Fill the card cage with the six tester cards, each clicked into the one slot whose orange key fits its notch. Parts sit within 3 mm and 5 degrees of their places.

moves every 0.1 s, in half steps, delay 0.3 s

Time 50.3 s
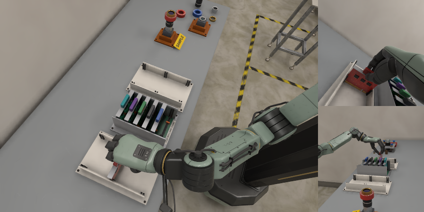C561 R483648282462591516416459535012t520540649i527571650m505571650r484568646e605630305

R496482502496500492500t502521493i499487496m500495498
R496466504494500486500m500494498
R496456502492500482500
R496440500494500486500
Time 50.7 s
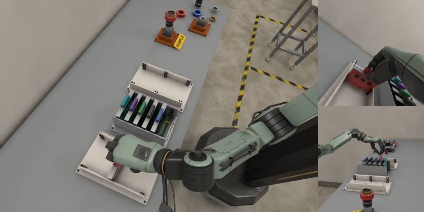C561 R483647281463592516415460535009t520542649i528570650m505572649r484565646e604630305

R500430504t502520493m501496498
R514424512
R528426522
R546434538
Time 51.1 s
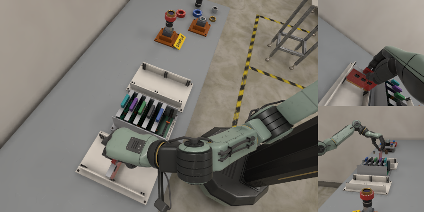C561 R482636282474596511412472537008t519542649i527569650m505570649r484565646e596624303

R560444554
R570458562
R574468566
R576480566
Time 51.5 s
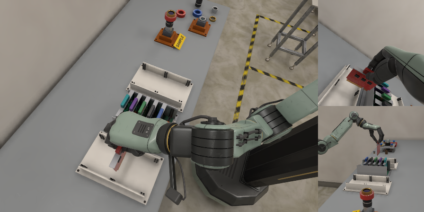C561 R490621288473596511412471537008t519543649i527569650m506571649r484565646e598625305

R576490566
R578502568
R576514566
R560528554
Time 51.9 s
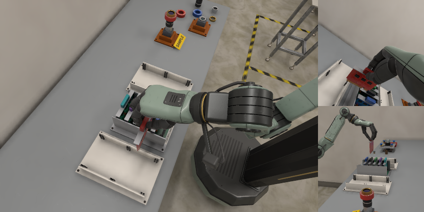C561 R506614302473596510412471537008t519543649i527569650m506571649r484565646e605632312

R542538538
R522536520
R508528506
R502516502
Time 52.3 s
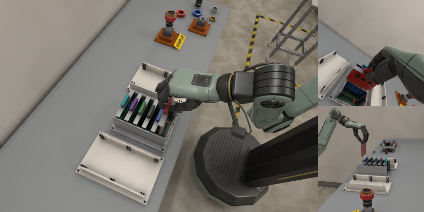C561 R520617314473596510412471537008t519543649i527569650m506571649r484565646e615638318

hold
hold
hold
Rt504520493
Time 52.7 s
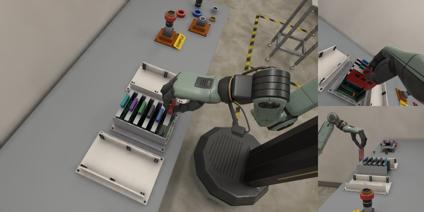C561 R523623316474596511412472537008t519543649i527569650m506571649r484565646e621641321

hold
R500502500
R502512500498502506500
R502524500498504510500
R502532500
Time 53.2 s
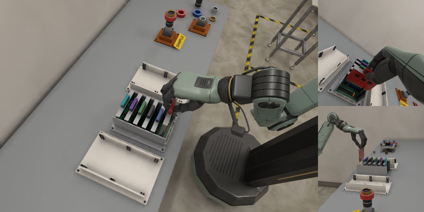C561 R523623316474596511412472537008t520543649i527569650m506571649r484565646e621641321

R502536498500502502500
R502540498502502504500
R502544500504500510500
R504544500506500516500
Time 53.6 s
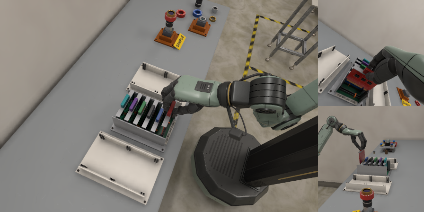C561 R523629316470595511414468539008t520543649i527569650m506571649r484565646e628643323

R506542498508500520500
R506540498508500520500
R504540498506500518500
R502544500504500510500t503518494i499486495m500494498
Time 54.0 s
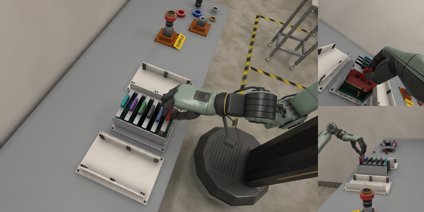C561 R523637316464592514416461539008t520543649i527569650m506571649r484565646e637645325

R500544502
R498540504
R500534504i500484494m500492497
R496526500
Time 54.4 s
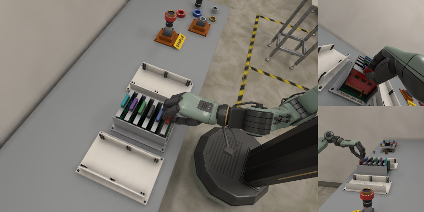C561 R524644316453586518422450536009t520544648i527571651m506573650r484565646e648647329

R494522498t502517494i499485495m500492497
R496508500
R496494502
R498492502
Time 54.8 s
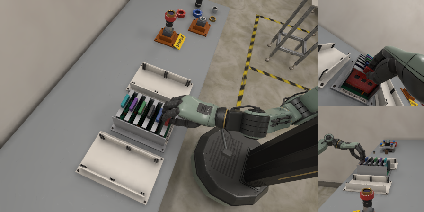C561 R524647316452586518422449536008t519546647i528572651m505574650r484565646e650647330

hold
Ri500488496m501495498
hold
hold
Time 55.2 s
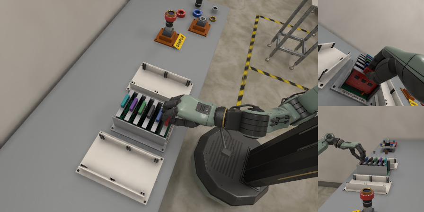C561 R524646316453587518421450537007t519545648i527571651m505572650r484565646e649647329

R502498500t501509497i500494498m500497499
Rt499500500i499500500m499500500
R504496498t500499500i500501500m500501500r500501500
R504490498
R504480498t500499500i500500499m500501500r500502500
R504470500t500499499i500500499m500501499r500502500
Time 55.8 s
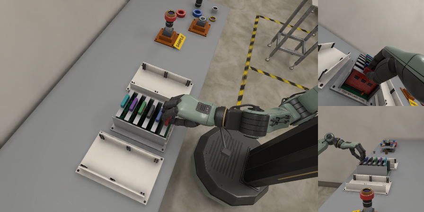C561 R524646316453587518421450537008t519545648i527572651m505573650r484565646e649647329

R504460502500498498500t500495499i500504499m500504499r500505500
R506452506500498496500t500490500i500508500m500507499r500510500
R510438512500500494500t500488501i500510500m500510500r500513500
R516428520500500492500t500488501i500510500m500511500r500514500
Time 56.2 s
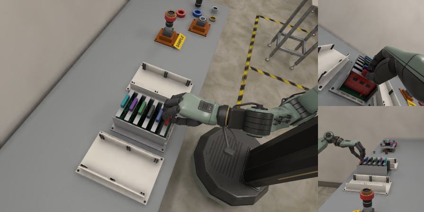C561 R525641316453586518421450536012t519543648i527573650m505575650r484568646e647646329

R522422526498498492500t500488501i500510500m500511500r500514500
R526426530498498492500t500488500i500511500m500511500r500513500
R524438528500500492500t500489500i500510500m500509500r500511500
R520450524500500492500m500505500
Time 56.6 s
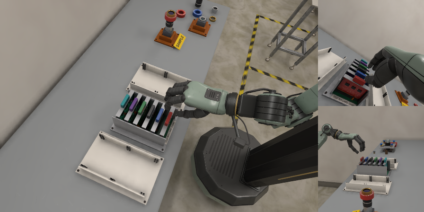C561 R527629318456588517419453536034t519531648i527583650m505585650r484581646e641646327

R516464518m500501500
R510476514
R506488506500500498500
hold
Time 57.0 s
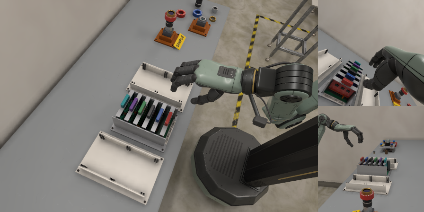C561 R532615324461591516416458535059t519518649i527595650m505597650r484595646e632644325

hold
hold
hold
hold
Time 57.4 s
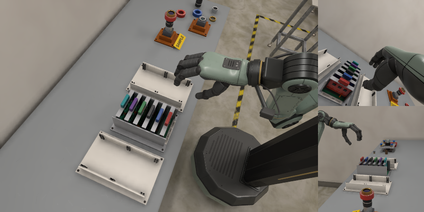C561 R534612326462591515416459535060t519517649i527596650m505596650r484596646e629643324

hold
hold
hold
hold
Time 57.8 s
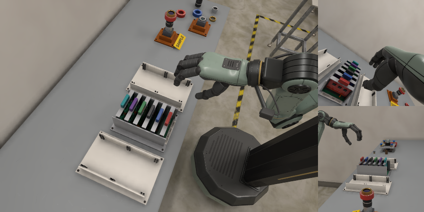C561 R534612326462591516416459535060t519516649i527596650m505596650r484596646e629643324

hold
hold
hold
hold
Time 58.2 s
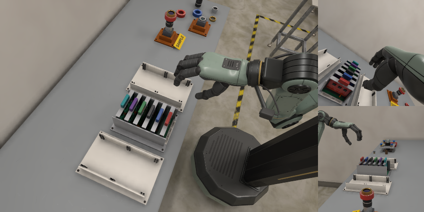C561 R534612326462591516416459535060t519516649i527596650m505596650r484596646e629643324

done
